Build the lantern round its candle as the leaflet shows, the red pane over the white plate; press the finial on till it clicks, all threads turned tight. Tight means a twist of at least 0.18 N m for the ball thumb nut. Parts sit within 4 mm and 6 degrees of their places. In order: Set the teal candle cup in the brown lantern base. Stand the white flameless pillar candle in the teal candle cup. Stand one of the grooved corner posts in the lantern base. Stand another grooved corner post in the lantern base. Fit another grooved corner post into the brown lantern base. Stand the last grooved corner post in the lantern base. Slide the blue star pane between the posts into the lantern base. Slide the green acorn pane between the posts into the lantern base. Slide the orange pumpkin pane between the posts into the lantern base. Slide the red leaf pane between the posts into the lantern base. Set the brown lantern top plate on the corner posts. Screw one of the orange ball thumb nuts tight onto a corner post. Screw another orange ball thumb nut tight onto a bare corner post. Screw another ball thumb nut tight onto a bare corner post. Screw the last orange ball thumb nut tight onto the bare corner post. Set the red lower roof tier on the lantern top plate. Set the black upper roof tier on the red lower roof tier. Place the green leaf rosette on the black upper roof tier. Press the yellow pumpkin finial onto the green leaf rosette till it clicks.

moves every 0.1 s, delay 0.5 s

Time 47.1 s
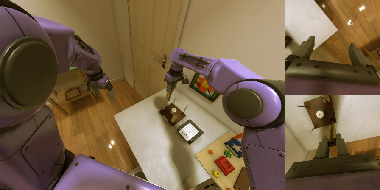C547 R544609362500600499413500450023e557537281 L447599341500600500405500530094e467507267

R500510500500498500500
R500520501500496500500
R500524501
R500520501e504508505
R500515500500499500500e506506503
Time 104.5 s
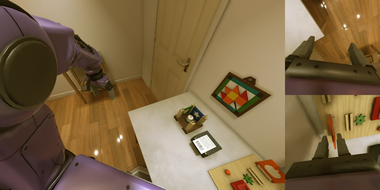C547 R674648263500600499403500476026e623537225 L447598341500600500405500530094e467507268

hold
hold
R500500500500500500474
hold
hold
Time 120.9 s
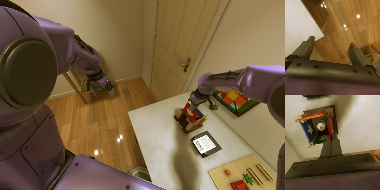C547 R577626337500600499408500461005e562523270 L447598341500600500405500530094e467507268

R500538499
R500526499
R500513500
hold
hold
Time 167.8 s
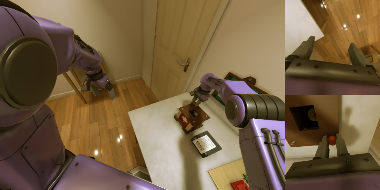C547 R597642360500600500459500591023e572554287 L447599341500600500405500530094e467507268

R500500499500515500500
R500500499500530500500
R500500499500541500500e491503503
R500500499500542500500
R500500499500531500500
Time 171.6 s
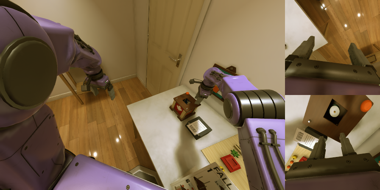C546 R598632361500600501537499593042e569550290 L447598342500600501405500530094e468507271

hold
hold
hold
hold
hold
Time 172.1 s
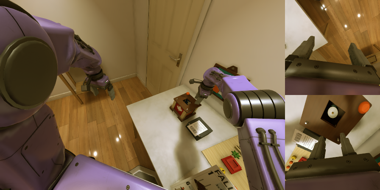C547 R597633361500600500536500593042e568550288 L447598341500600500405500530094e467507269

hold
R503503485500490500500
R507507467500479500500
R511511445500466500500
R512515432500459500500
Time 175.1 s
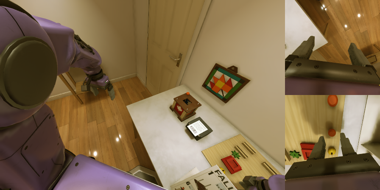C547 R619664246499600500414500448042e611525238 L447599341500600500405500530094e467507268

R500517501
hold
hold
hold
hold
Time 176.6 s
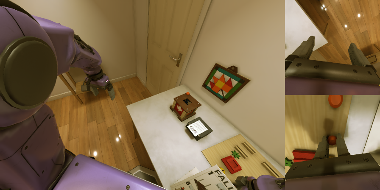C547 R619675246500600500416500445025e615536247 L447599341500600500405500530094e467507268

R477468558500463500500
R475473566500458500500
R475476568500456501500
R475477568500455500500
R474477568501456501500
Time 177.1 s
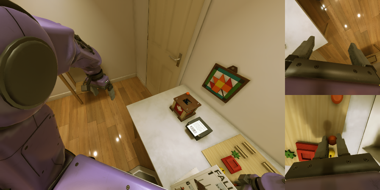C547 R618667249500600500421500439025e610528243 L447598341500600500405500530094e467507268

R474477568501456500500
R474477569501456501500
R474477569500456500500
R474477569500456501500
R473477568501456501500
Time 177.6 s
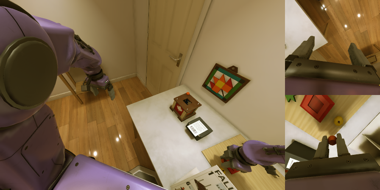C547 R608654276500600499470500405025e604522244 L447599341500600500405500530094e467507268

R473477568501456501500
R473477568501456500500
R473477568501456500500
R474478565501458501500
R477480560501461501500
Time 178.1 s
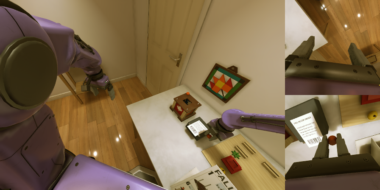C547 R597644305501600499535499406025e607528249 L447599341500600500405500530094e467507268

R481484549501468501500
R486489535501477500500
R492494521501487500500
R496497510501494500500
hold
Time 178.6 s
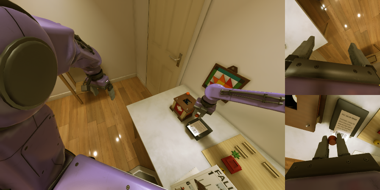C547 R586634334500600500585500447025e604537264 L447599341500600500405500530094e467507268

R500500500
hold
hold
R500512500499498500500
R501523500499495499500
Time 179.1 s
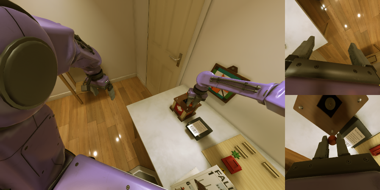C547 R580630349500600500597500477025e598544272 L447599341500600500405500530094e467507268

R501529500
R501525501
R500519500
R499515499500504500500
R499509499500525500500
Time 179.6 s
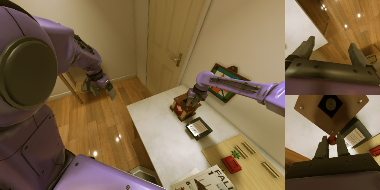C547 R580630349499600500598501478025e598544273 L447599341500600500405500530094e467507268

R500505500500549500500
R500501500500566500500
R500501499500573500500
R500501499500575500500
R500501499500575500500e480488504
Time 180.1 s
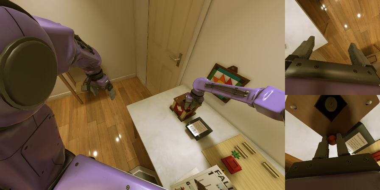C547 R580640349500600500598500482025e598549275 L447599341500600500405500530094e467507268

R500501499499575500500
R499501499499575500500
R499501499499576500500
R499501499499576500500
R499501499499576500500
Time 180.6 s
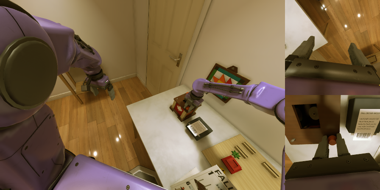C547 R580641349499600500547500412025e591544277 L447599341500600500405500530094e467507268

R499501499499575500500
R499501499499575500500
R499501499499575500500
R499501500499575500500
R499501500500575500500
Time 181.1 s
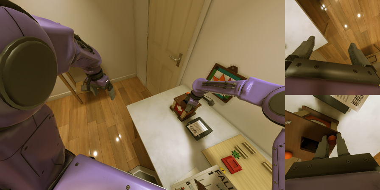C547 R580641349499600501441500419025e581539279 L447598341500600500405500530094e467507268

R499500500500575500500
R499500500500576500500e485502503
R499500500500576500500e493501502
R499500501500576500500e499501501
R499500501500575500500e501501501
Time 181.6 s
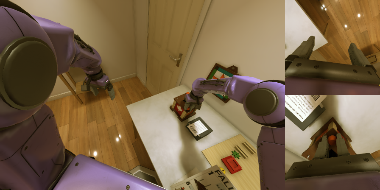C547 R580641349500600500402500518025e569538281 L447598341500600500405500530094e467507268

R500500501500575500500e501501500
R500500501500575500500e501500500
R500500501500571500500e499500500
R500500501500551500500
hold
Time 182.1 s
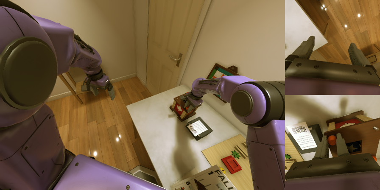C547 R580642349500600500473500596025e563538282 L447598341500600500405500530094e467507268

hold
hold
hold
R500500501500475500511
R499500500500450500500
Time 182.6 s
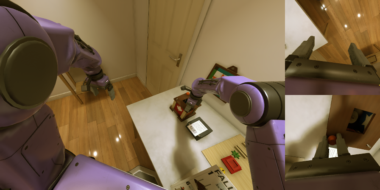C547 R580642349500600500569500572025e563539283 L447599341500600500405500530094e467507268

R500500500500431500500
R500499499500426500500
R500499499500425501500
R500499500500425501500e529501494
R500500500500424501500
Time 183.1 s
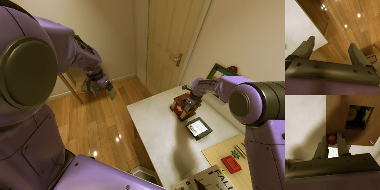C547 R580642349500600500571500570036e563539283 L447599341500600500405500530094e467507268

R500500501500424500500
R500500500500425500500
R500500500500425500500
R500500500500425500500e528510494
R500500500500425500500
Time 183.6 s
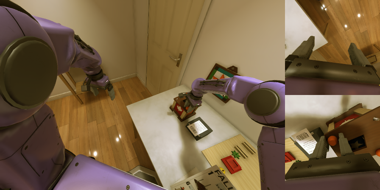C547 R580642349500600500473500596036e573538281 L447599341500600500405500530094e467507268

R500500500500425500500
R500500500500425500500
R500500500500425500500
R500500500500425500500e523516494
R500500499500425500500
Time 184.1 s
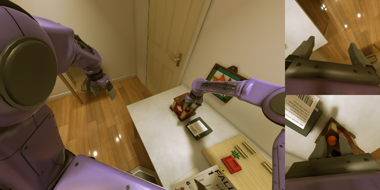C547 R580642349500600500402500518036e584541279 L447598341500600500405500530094e467507268

R501500500500425500500
R501500500500424500500
R500500500500424500500
R500500500500425500500e515519496
R500500500500425500500
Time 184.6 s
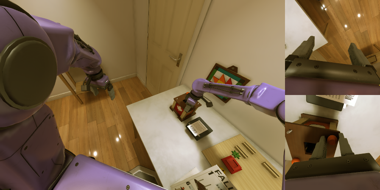C547 R580641349500600500441500419036e594546277 L447598341500600500405500530094e467507268

R500500500500425500500
R500500500500429501500
R500500500500450501500
R500500500500473500500
hold
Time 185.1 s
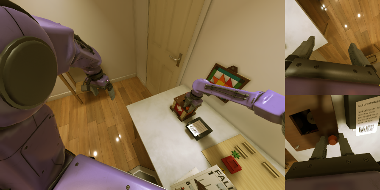C547 R580641349500600500547500412036e601554275 L447598341500600500405500530094e467507268

hold
hold
hold
R500500499500502500478
R500500499500507500500e502502499
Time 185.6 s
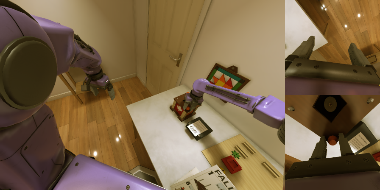C547 R580641349500600500598500480036e605559274 L447598341500600500405500530094e467507268

R500500499500526500500
R500500500500548500500
R499500500500565500500
R499500500500572500500e490484502
R499500500500574500500
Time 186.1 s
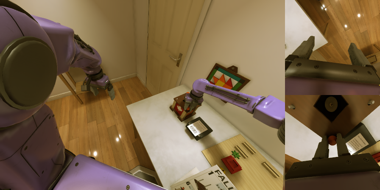C547 R580641349500600500598500481025e605559274 L447598341500600500405500530094e467507268

R499500500500575500500
R499500500500576500500
R499500500500576500500e485484504
R499500500500575500500
R499500500500575500500
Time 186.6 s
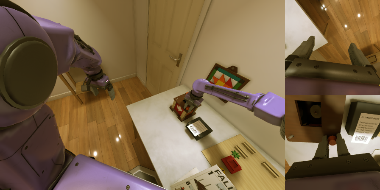C547 R580642349500600500557500418025e603555275 L447599341500600500405500530094e467507268

R499500500500575500500
R500500500500576500500
R500500500500576500500e478487505
R500500500500576500500
R500500500500575500500
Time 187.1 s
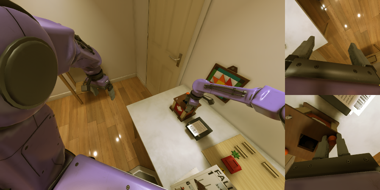C547 R580642349500600500451500413025e597548276 L447599341500600500405500530094e467507268

R500500500500575500500
R500500500500575500500
R500500500500575500500
R500500500500575500500e475497505
R500500500500576500500
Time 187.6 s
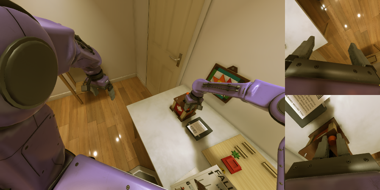C547 R580642349500600501400500507025e587542278 L447599341500600500405500530094e467507268

R500500500500576500500
R500500500500576500500
R500500500500575499500
R500500500499571499500
R500500500500550500500
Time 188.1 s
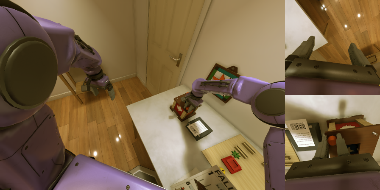C547 R580642349500600500462500593025e576538280 L447599341500600500405500530094e467507268

R500500500500527500500
hold
hold
hold
hold
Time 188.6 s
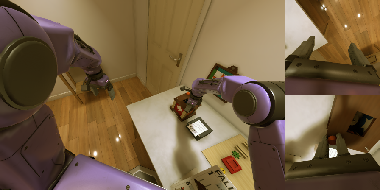C547 R580642349500600500565500576025e565538282 L447598341500600500405500530094e467507268

R500500500500475500511
R500500500500450500500
R500500500500431500500e525497496
R501500500500426500500
R501500500500425500500
R500500500500424500500
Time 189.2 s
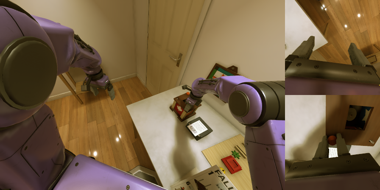C547 R580642349500600500575500566025e562539282 L447598341500600500405500530094e467507268

R499499500500424500500
R500499500500425500500
R500499500500425500500
R500500500500425500500e529509495
R500500500500425500500
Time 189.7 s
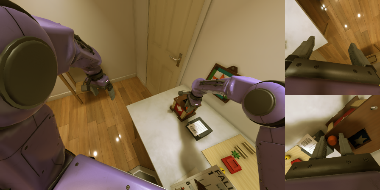C547 R580642349500600500495500600036e571538281 L447599341500600500405500530094e467507268

R500500500500425500500
R500500500500425500500
R500500500500424500500
R500500500500425500500e524516495
R501500500500425500500
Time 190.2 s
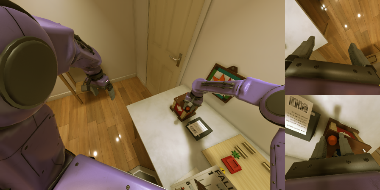C547 R580642349500600500408500539036e582540279 L447599341500600500405500530094e467507268

R501500500500425500500
R500500500500425500500
R500500500500425500500
R500500499500425500500e516519496
R500500500500424500500
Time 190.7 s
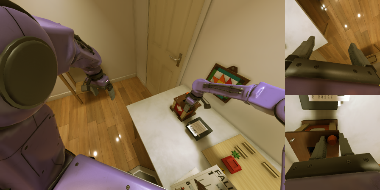C547 R580642349500600500418500443036e593545277 L447599341500600500405500530094e467507268

R500500500500424500500
R500500500500425500500
R500500500500429500500e511517496
R500500500500450501500
R500500500500473501500
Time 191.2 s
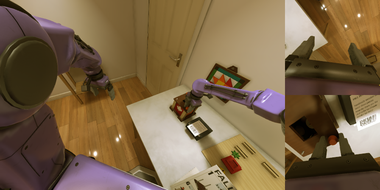C547 R580642349500600499526499403036e600553275 L447599341500600500405500530094e467507268

hold
hold
hold
hold
R500500499500502500478
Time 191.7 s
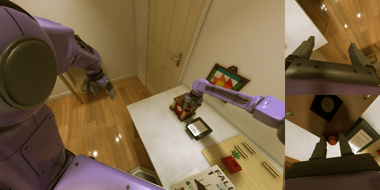C547 R580642349500600499595499468036e605560274 L447598341500600500405500530094e467507268

R500500499500507500500
R500500500500526500500
R500500500500548499500
R500500500500565499500
R500500500500572499500e490485503
R500500500500574500500
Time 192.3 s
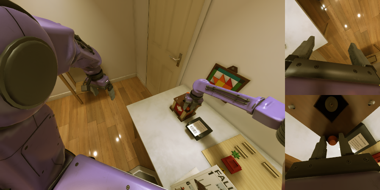C547 R580642349500600499598500482034e606561274 L447599341500600500405500530094e467507268

R500500500500575500500
R500500500500576500500
R500500500500576500500
R500500500499575500500e483484504
R500500500499575500500
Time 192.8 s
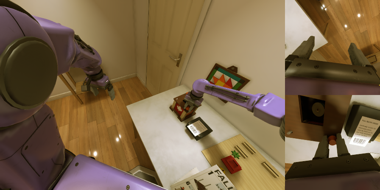C547 R580642349500600500565500424024e603556275 L447599341500600500405500530094e467507268

R500500500499575500500
R500500500500576500500e479486505
R500500500500576499500
R500500500500576499500
R500500500500575500500
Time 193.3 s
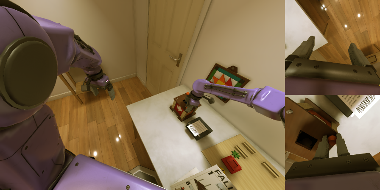C547 R580642349499600500461500408024e597548276 L447598341500600500405500530094e467507268

R500500500500575500500
R500500500500575500500e476493505
R500500500500575500500
R500500500500575500500
R500500500500575500500
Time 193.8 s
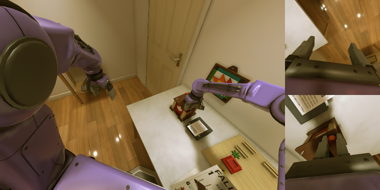C547 R580642349500600500400500496024e587542278 L447598341500600500405500530094e467507268

R500500500500576500500
R500500500499576499500
R500500500499575499500
R500500500500571499500
R500500500500550499500
